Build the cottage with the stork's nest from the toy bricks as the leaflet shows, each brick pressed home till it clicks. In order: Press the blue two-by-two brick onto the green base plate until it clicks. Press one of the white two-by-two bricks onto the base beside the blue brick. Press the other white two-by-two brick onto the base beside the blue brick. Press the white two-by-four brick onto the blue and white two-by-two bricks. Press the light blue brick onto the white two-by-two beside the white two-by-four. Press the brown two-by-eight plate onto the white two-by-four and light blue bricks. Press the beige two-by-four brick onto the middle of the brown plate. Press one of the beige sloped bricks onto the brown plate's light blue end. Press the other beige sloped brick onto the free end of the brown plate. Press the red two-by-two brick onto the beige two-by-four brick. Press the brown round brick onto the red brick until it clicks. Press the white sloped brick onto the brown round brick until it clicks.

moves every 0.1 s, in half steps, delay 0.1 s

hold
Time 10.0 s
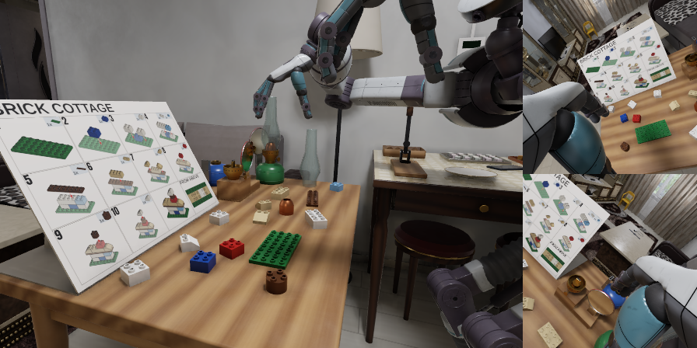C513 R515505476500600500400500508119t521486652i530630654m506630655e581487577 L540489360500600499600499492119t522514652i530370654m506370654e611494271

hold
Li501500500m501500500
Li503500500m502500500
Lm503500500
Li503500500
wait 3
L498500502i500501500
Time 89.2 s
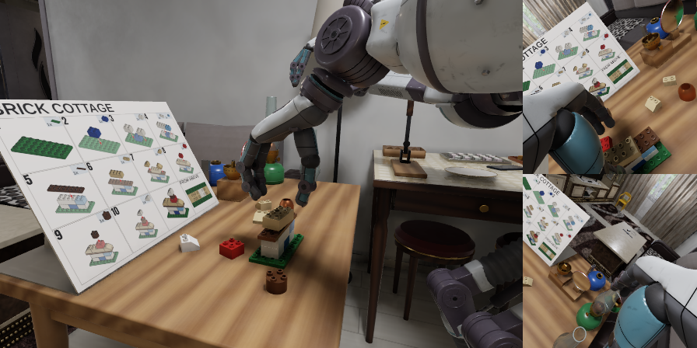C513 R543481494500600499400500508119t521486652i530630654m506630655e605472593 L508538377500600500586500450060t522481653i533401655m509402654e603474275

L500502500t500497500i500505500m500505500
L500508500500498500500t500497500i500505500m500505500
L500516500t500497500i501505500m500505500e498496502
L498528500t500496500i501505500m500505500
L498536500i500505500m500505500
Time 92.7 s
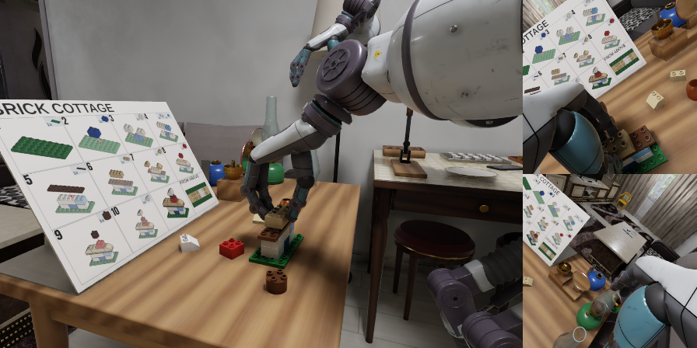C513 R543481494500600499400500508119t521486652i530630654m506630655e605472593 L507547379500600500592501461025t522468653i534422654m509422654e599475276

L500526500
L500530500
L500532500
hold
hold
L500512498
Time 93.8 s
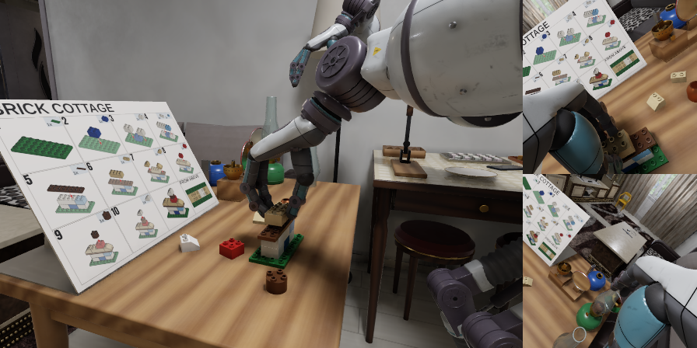C513 R543481494500600499400500508119t521486652i530630654m506630655e605472593 L507546379500600500592500461025t522468653i534422654m509422654e599475276

L500500500
hold
hold
L500504500
L500508500500500502500
L500514500
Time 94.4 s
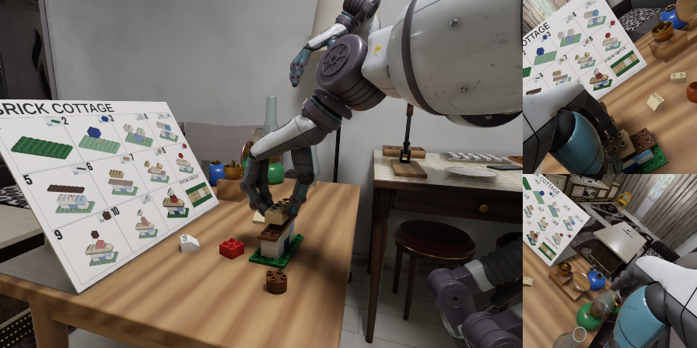C513 R543481494500600499400500508119t521486652i530630654m506630655e605472593 L507546379500600500592500461025t522468653i534422654m509422654e599475276

L500514500
L500516500
L500520500
Re498500500 L500524500e498500502
L500528500
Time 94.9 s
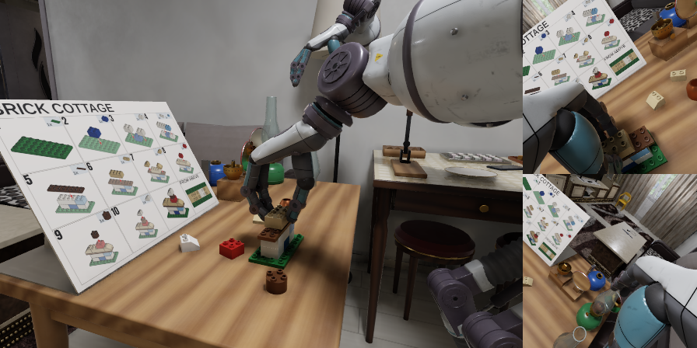C513 R543481494500600499400500508119t521486652i530630654m506630655e605472593 L507548379498600500592502461025t522468653i534422654m509422654e599476276

hold
hold
L500512498t503473492i498513496m499512495
L500502500t501491498i499505499m500504499
L500500500t500501500i500499500m500501500
L500498500m500499500
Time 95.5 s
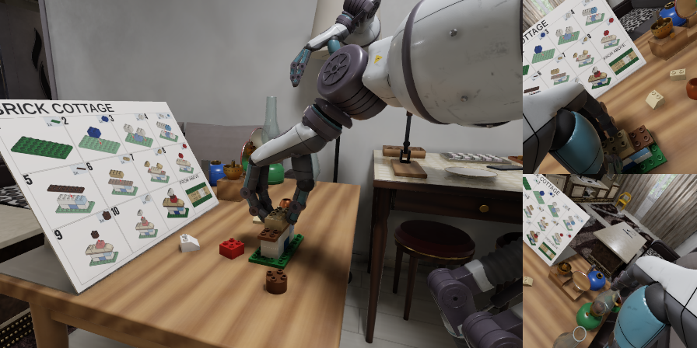C513 R543481494500600499400500508119t521486652i530630654m506630655e605472593 L507548379499600500592501461027t521469653i533422654m509422654e599475276

L500496498i500499500
L500492500t500500499i500499500m500499500
L500486500t500502500i500497500m500497500
L500480500t500505500i500491500m500491500
L500470500t500508500i500489500m500488500
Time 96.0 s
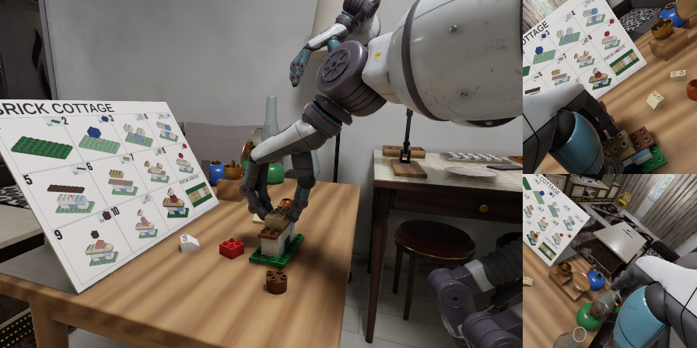C513 R543481494500600499400500508119t521486652i530630654m506630655e605472593 L507546379499600500592501461032t521472653i534419655m509419654e599475276

L500464500t500505500m500491500
L500462500t500501500
L502468500e504484500
L500474500
L500482500
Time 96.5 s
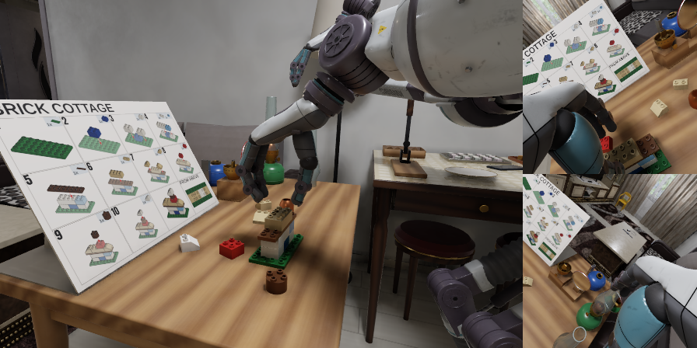C513 R543481494500600499400500508119t521486652i530630654m506630655e605472593 L507538379499600500592501461047t521476653i534409655m509408654e600472276

L500490500
hold
L500500500
hold
Li500499500
Lt500504501i499494501m500505498
Lt500515502i496482502m498520485
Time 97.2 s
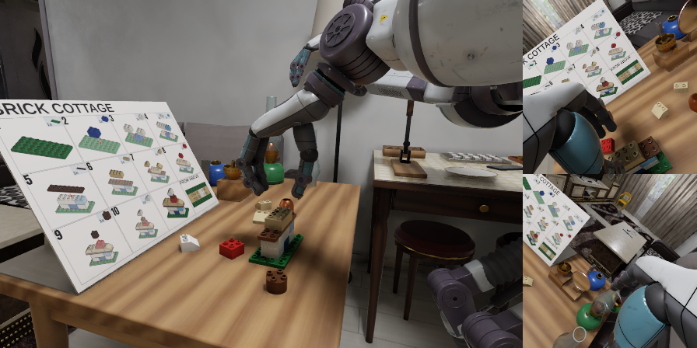C513 R543481494500600499400500508119t521486652i530630654m506630655e605472593 L507536379499600500592501461047t521476653i534408655m509408654e600472276

Lt500527501i495470500m498535461
Lt500531499i491473499m500530450
Lt500524497i492482497m501516457
Li493490497m501503481
Lm501502492
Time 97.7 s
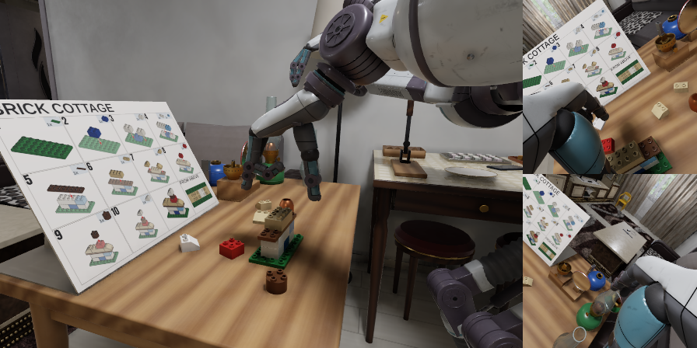C513 R543481494500600499400500508119t521486652i530630654m506630655e605472593 L507536379499600500592501461081t521511653i524374654m508446599e600472276

Li499498499m500500496
L500500504t500495501i500507502
L498500520500490500500t500491501i500511502
L496502540500480500500t500488501i500513501
L494504564500470500500t500489500i500512500
